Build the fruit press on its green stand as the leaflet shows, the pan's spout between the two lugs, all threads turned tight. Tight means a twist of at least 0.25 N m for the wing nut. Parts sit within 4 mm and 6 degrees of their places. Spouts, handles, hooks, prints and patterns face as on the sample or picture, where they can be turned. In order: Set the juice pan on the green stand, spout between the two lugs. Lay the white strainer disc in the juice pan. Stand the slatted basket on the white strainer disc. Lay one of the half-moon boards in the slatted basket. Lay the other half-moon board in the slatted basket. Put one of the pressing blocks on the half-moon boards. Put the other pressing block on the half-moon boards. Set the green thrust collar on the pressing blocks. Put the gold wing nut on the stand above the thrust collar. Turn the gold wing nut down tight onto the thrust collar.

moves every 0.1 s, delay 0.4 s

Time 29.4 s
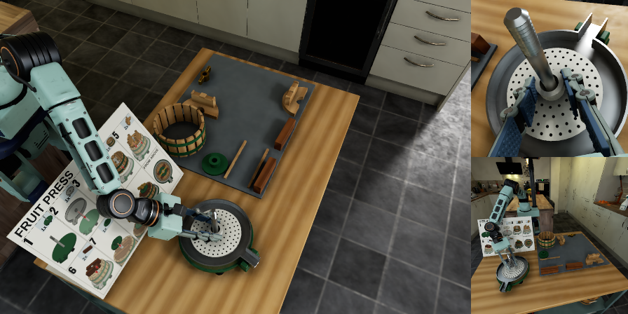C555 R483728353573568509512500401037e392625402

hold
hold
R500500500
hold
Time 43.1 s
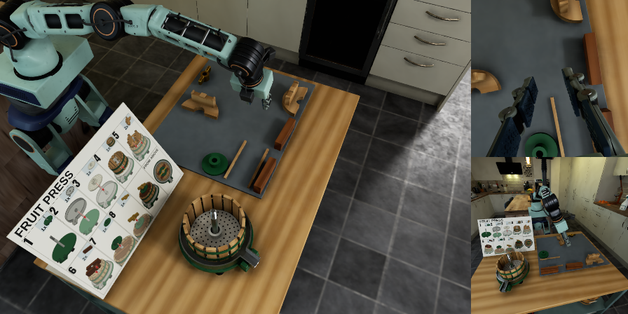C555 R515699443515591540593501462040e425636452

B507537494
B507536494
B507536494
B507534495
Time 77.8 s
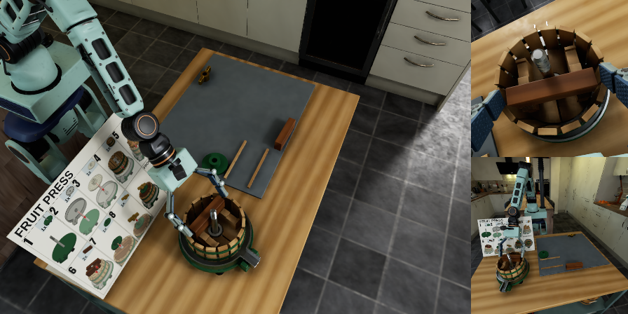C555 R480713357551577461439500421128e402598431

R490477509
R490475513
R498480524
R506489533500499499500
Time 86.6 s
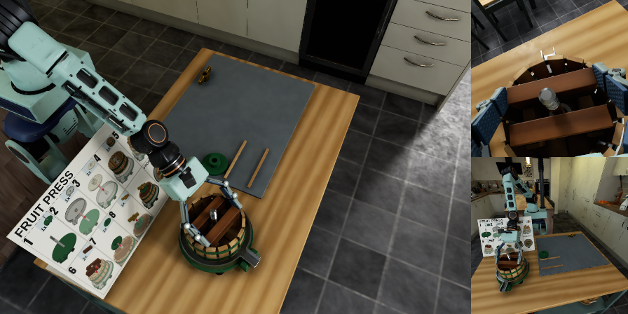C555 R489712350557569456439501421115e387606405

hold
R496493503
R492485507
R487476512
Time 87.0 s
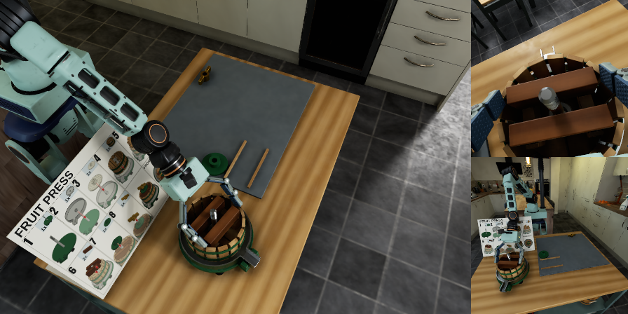C555 R489712350557569456439500421128e388606406

R483470518501498500460
R480471530501489501460
R478478542501479502460
R478491552502473502460
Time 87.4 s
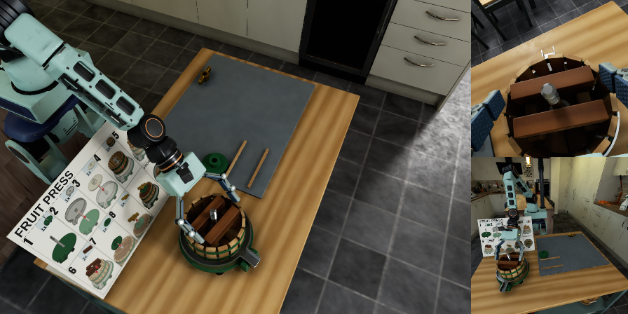C555 R487708352557569456439500421128e386603407

R480503556502470503460
R483514557502468503466
R485523556502467503500
R488531553502467503500
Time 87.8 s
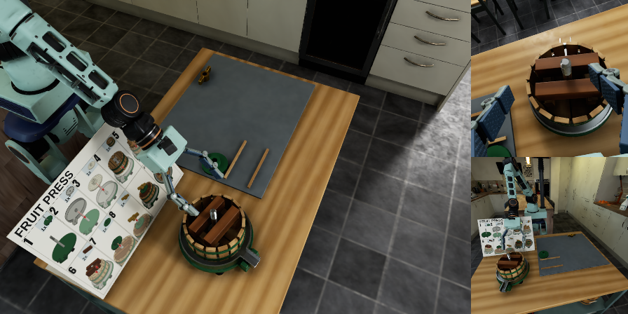C555 R478696367564570469457500410099e374591414

R490536550501467503500
R495539542500470503500
R500538534500475503500
R504531523500485502500
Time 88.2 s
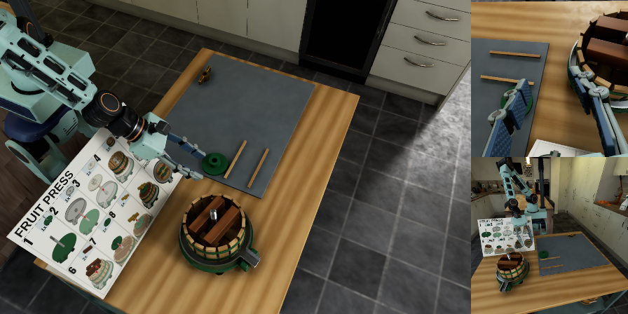C555 R472701388568573497495500400058e362591408

R506521513
R504510506500499500500
hold
hold
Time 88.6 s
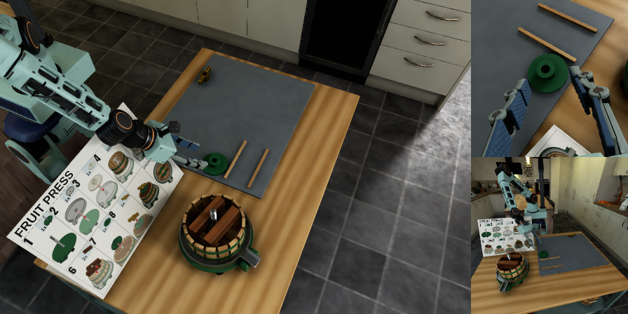C555 R470718406560576526539500408058e367602399

hold
R507506501
R513513503
R517519506
R517521507
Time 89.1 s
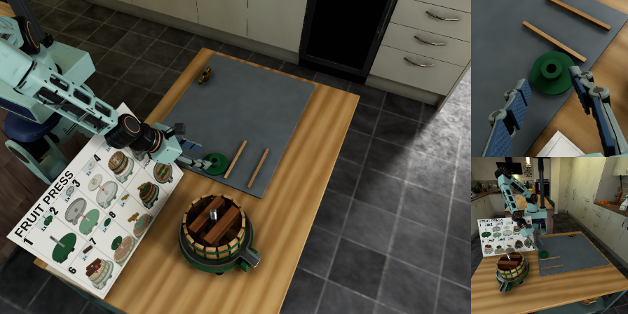C555 R471723410558576529544501410058e371606397

R514517506
R509512505
R504506503
hold
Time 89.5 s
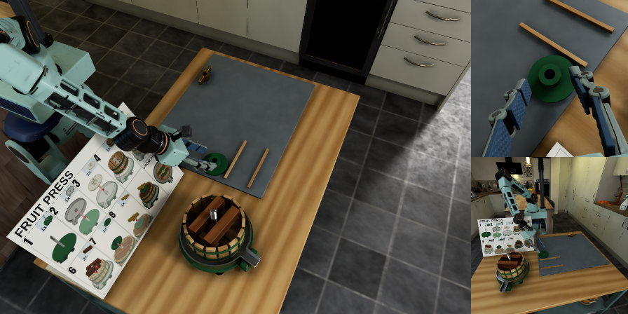C555 R476728411558576529544501410058e376611395

R500500499
R500500499500500500460
R500500500500500500460
R500500500500500500460
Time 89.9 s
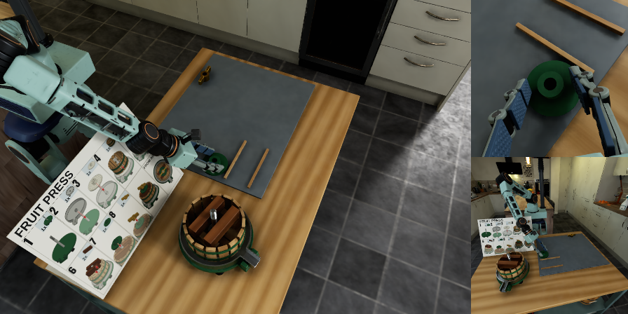C555 R480734414558576529544501410058e381616394

R500500500500500500460
R500500500500500500465
hold
hold
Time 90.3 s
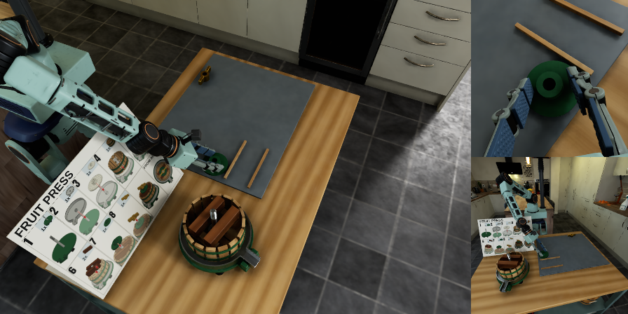C555 R480734413558576529543501410046e381616394

hold
R500492500
R500482499
R501468497500501500500
R500458493500502500500
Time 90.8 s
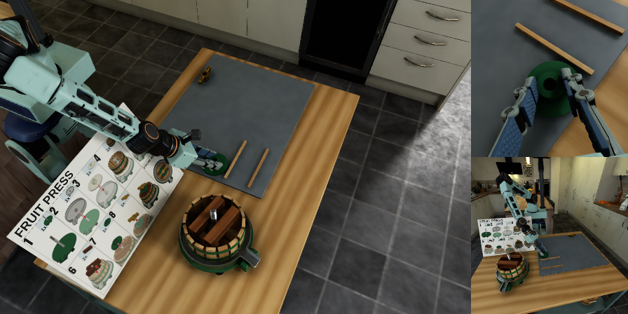C555 R480734413558576529543501410035e381616394

R501452480500506500500
R502451466500510500500e487470520
R502455455500514499500e488476517
R502461449500516499500e492482516
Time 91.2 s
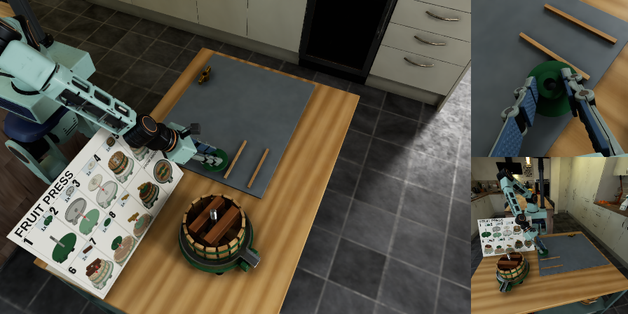C555 R481725412558576528542501409035e380610398

R503464446500517500500e496487515
R504467444499517500500e501490513
R503471444499517499500
R502473442499518499500
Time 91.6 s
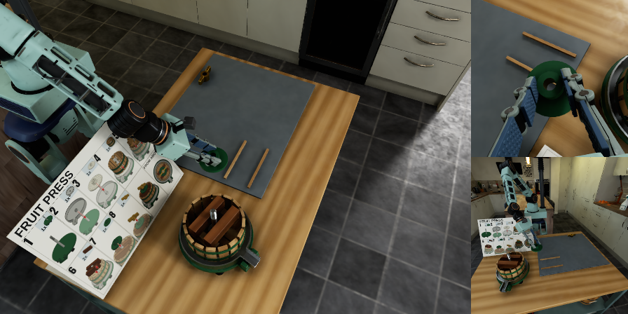C555 R481705397562576518527501404035e375596407

R502478446499516500500
R503485453499513500500
R502496467499508499500
R500505480
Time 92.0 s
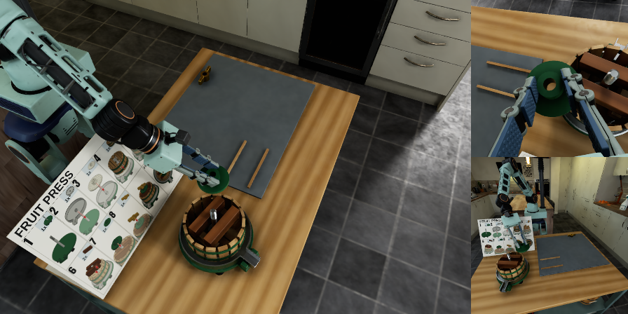C555 R482693376564576504505501400035e375592413

R499505491
R500501498500500500500
R500499501
hold
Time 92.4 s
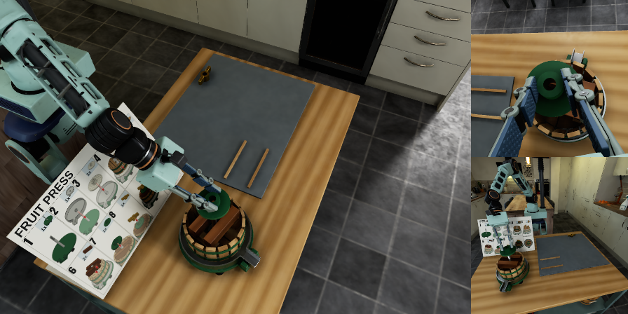C555 R483688355564576492486501401035e379594413

R499500501
R500505501
R500510502500500499500
R500512502
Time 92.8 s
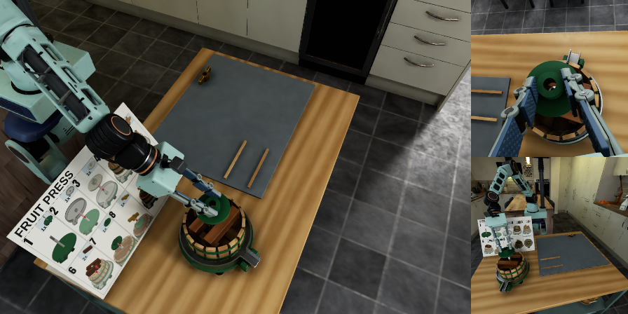C555 R483689353564576491486501401035e380596411

R499512501
R499516500
R499521501
R500520501
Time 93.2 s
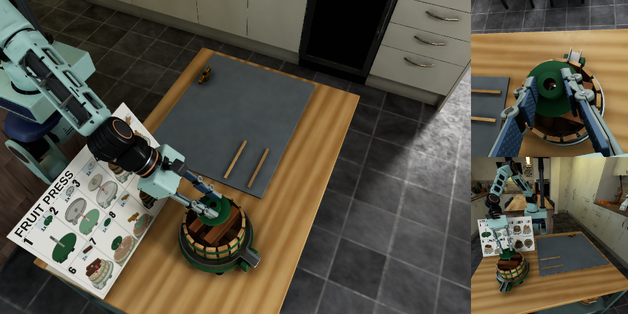C555 R484692354564576492486501401035e380597410

R500516501
R499509501
hold
R499501501
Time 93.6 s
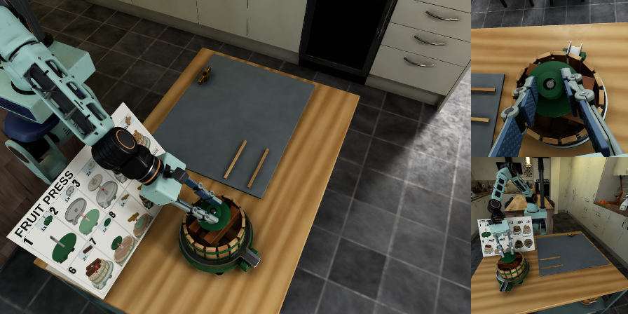C555 R483700353565576491486501401035e380600407

hold
R500499500500500500500
hold
hold
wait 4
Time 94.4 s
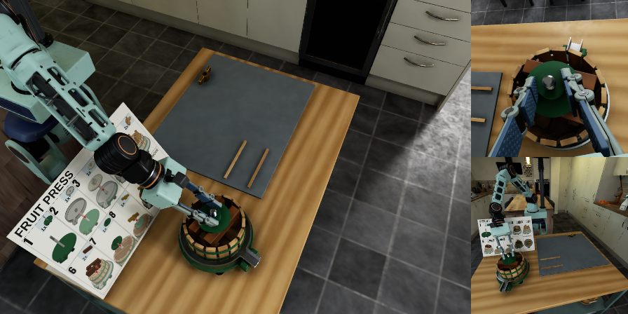C555 R483703353565576491486501401035e380602405

hold
R500499500500500500521
R500500500
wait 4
R496494501
R491487502
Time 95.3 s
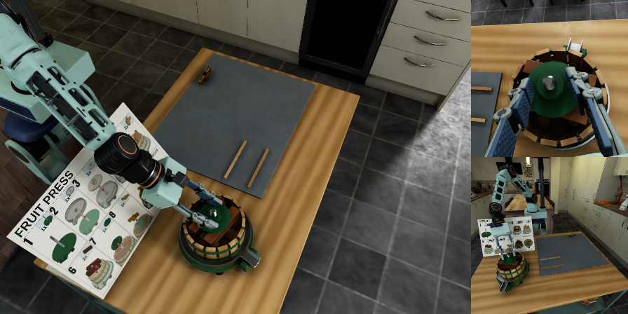C555 R483703353565576491486501401049e380602405

R487479504
R485476508
R486481520500498501500
R487490535500494501500
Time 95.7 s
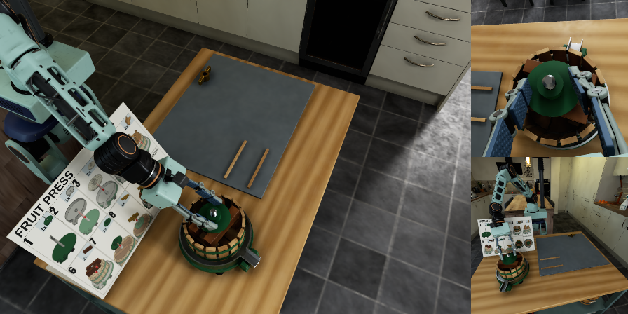C555 R483703354565576491486501401056e380601405

R490498550501489500500
R491504559501484500500
R492508563500482500500
R493509564501482500500
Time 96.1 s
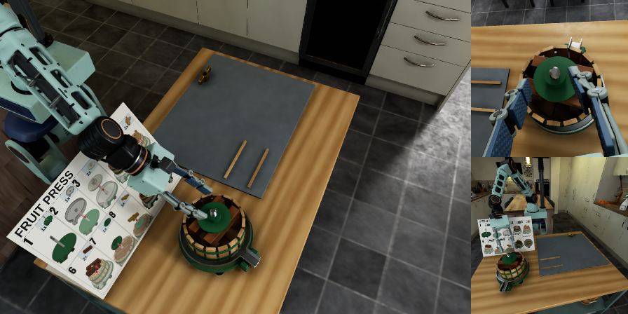C555 R477693358565576492487500401056e374593411

R494510564501482500500e492498499
R494511563501482500500e495500497
R494513563501482500500e499502498
R495513563501482501500e503503498
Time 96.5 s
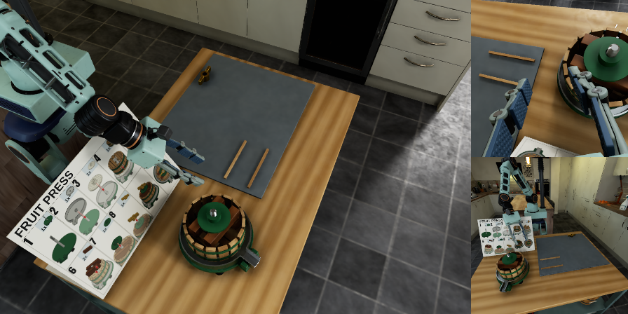C555 R472694382565576505507500400056e367588415

R495513564501482501500
R495512562500482500500
R495513562500482500500
R495514564501482500500
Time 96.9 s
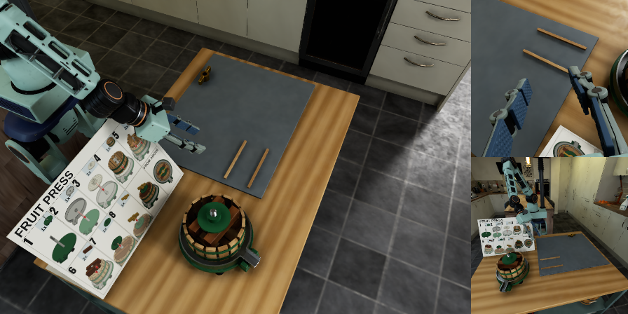C555 R470699410562576522533500406056e365587415

R496514562501483500500
R495515563500482500500
R496515562500482500500
R496516561501483500500
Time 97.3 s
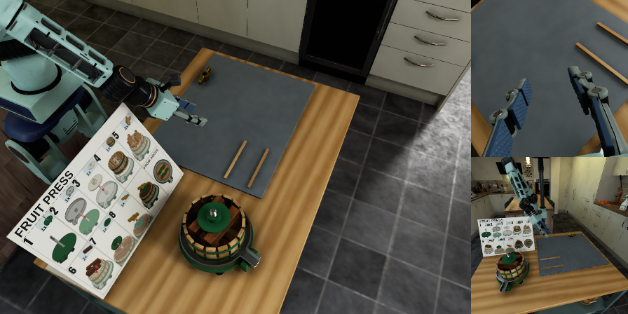C555 R467704438553576537557500418056e369589414

R496516560500484500500
R497517559500484500500
R498518557500485500500
R500519548500488500500
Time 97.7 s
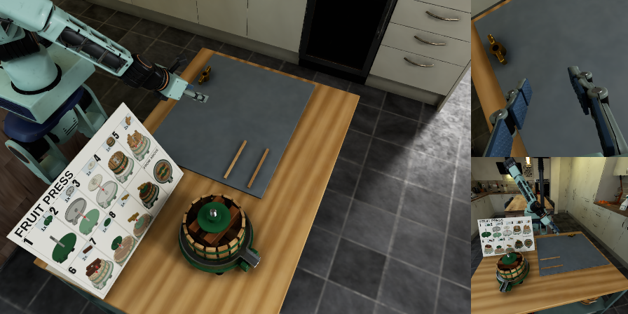C555 R466711466542576550577500436056e380593414

R501516535500493500500
R502513523500497500500
R502507510
hold
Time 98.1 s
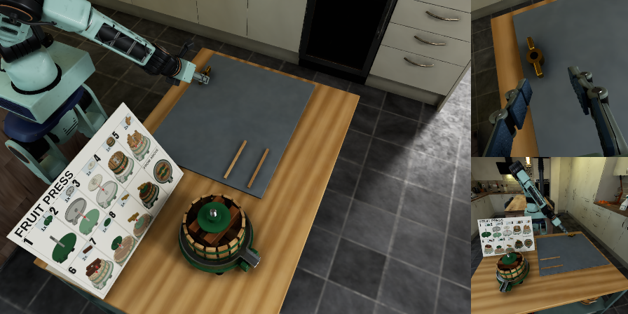C555 R464719492528576559590500456056e395600420

hold
hold
hold
R502507505
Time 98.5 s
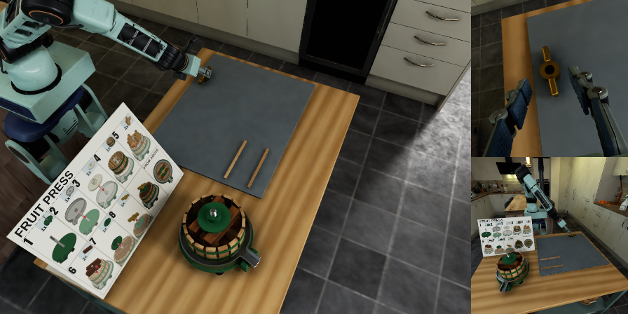C555 R465724503524576560593500463056e404605424

R504515511
R506521515
R507521516
R506518514
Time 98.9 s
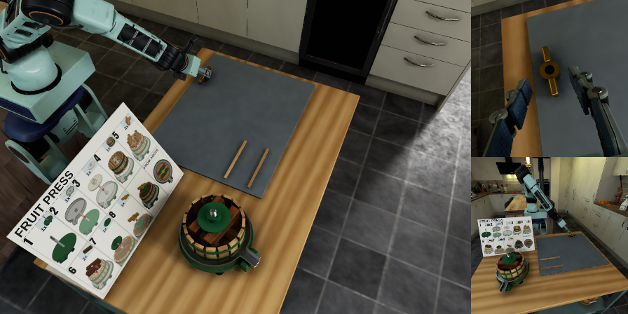C555 R465725503524576560593500463056e404605424

R504512509
R501506504
R500502501
hold
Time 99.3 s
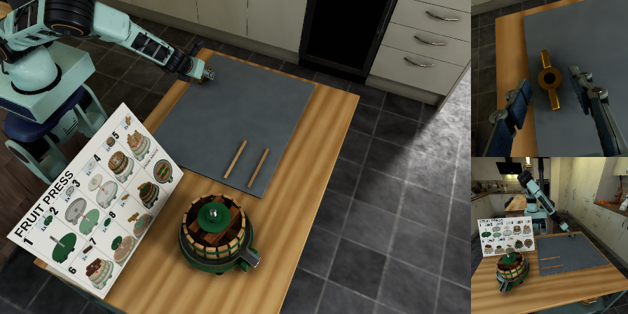C555 R467732509524576561593501463056e411613425

R500500500500500500460
R500500500500500500460
R500500500500500500460
R500500500500500500460
R500500500500500500464
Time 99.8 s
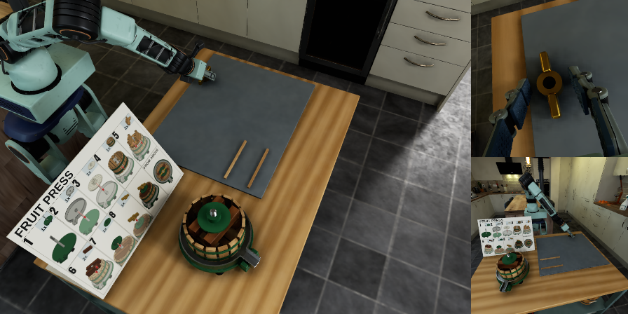C555 R468736511524576560593500462056e414616426

hold
hold
hold
R500492497
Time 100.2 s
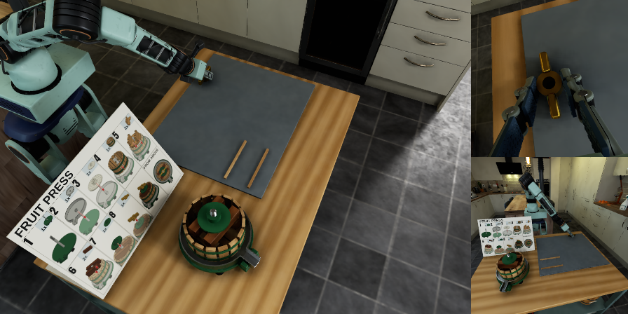C555 R468736511524576560593500462033e414616426

R501485492
R502478481500503500500
R503475469500506500500
R504473456501510500500
R505474447501514500500e465480477
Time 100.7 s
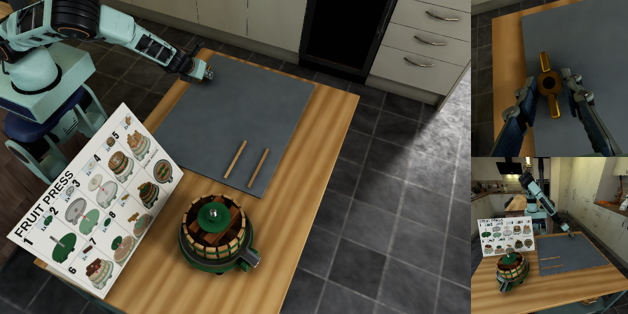C555 R469734510524576560593500462033e413615426

R506476442500515500500e464481479
R506478441500516500500e465482485
R506479441500516500500e466483490
R506481441500516500500e469485493
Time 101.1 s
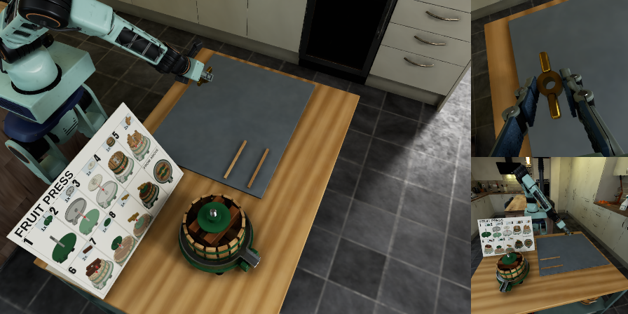C555 R470723495531576557588500452033e403605422

R507481440500516500500
R507482439500516500500
R506483439500516500500
R505483440500515500500
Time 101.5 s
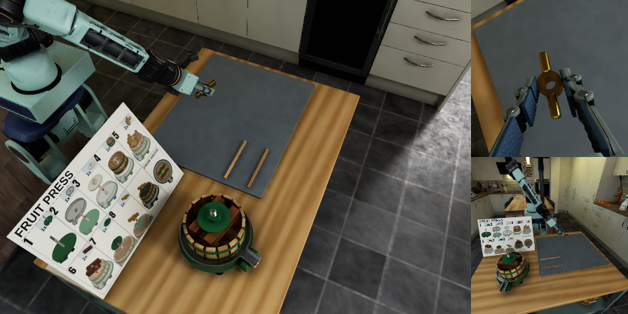C555 R472713469544576548574500432033e387597415

R506483439499516500500
R506484441499515500500
R506484439500516499500
R506484439500516499500
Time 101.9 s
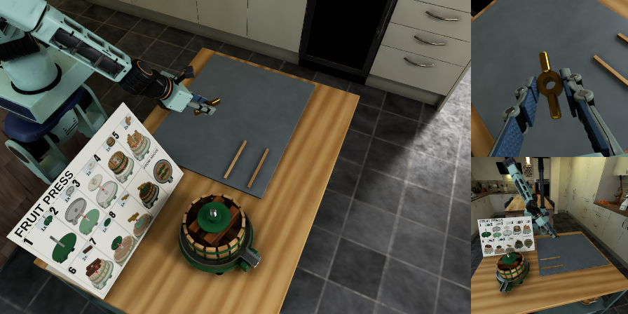C555 R475706442554576536555501417033e376591414

R505484438499516500500
R505485439499516500500
R506485439499516500500
R506486437499516500500e505504496
